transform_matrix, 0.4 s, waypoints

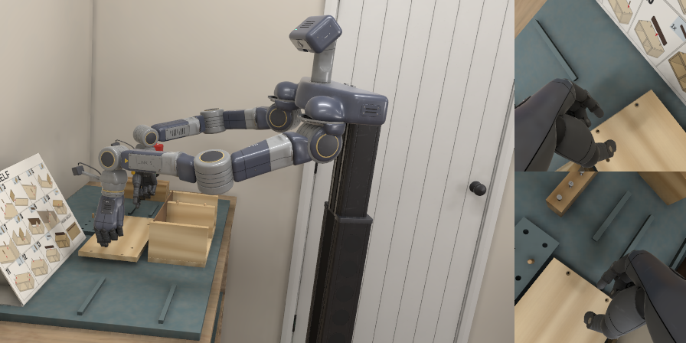R 571 -206 102, 9 54 -84, -13 -83 -55, 22, tips 15 21 125, 15 72 125, 6 44 74, -10 40 66, -21 39 59. L 630 100 104, -12 -53 -84, -19 -82 54, 22, tips 15 -21 124, 15 -72 125, 6 -44 74, -10 -40 66, -21 -39 59. Base. Camera 491 1465 678, -19 -95 -25, -98 17 10
right matrix: 0.987 -0.130 0.093 0.571 -0.160 -0.828 0.538 -0.206 0.007 -0.546 -0.838 0.102; gripper: 0.022; thumb: 0.015 0.021 0.125; index: 0.015 0.072 0.125; middle: 0.006 0.044 0.074; ring: -0.010 0.040 0.066; little: -0.021 0.039 0.059
left matrix: 0.974 -0.194 -0.117 0.630 -0.227 -0.820 -0.526 0.100 0.006 0.539 -0.843 0.104; gripper: 0.022; thumb: 0.015 -0.021 0.124; index: 0.015 -0.072 0.125; middle: 0.006 -0.044 0.074; ring: -0.010 -0.040 0.066; little: -0.021 -0.039 0.059
base: 0.000 0.000 0.000

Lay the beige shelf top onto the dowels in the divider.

right matrix: 0.981 -0.163 0.109 0.570 -0.196 -0.822 0.535 -0.208 0.002 -0.546 -0.838 0.063; index: 0.015 0.073 0.125; middle: 0.006 0.044 0.075; ring: -0.010 0.040 0.067
left matrix: 0.981 -0.165 -0.107 0.631 -0.196 -0.822 -0.535 0.093 0.001 0.546 -0.838 0.063; index: 0.015 -0.073 0.125; middle: 0.006 -0.043 0.074; ring: -0.010 -0.041 0.066
